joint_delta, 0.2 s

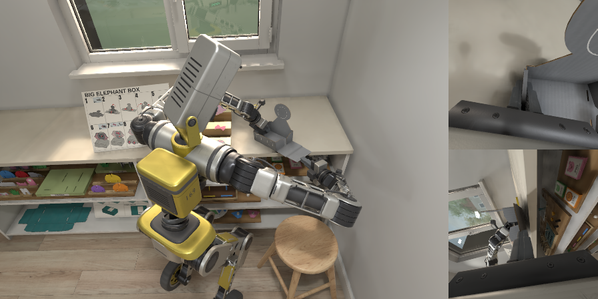R joints 48 70 -84 85 11 48 -41, 473 -260 30, 48 87 -12, -4 -12 -99, 0. L joints 98 10 -123 78 -111 35 67, 594 -9 24, 54 -26 -80, -37 -93 6, 8. Torso joints 284. Base. Camera -441 -516 923, 59 45 -67, 57 -82 -5

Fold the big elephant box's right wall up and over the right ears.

R538480469428406641574500 L500512488488498494461492 B500500500
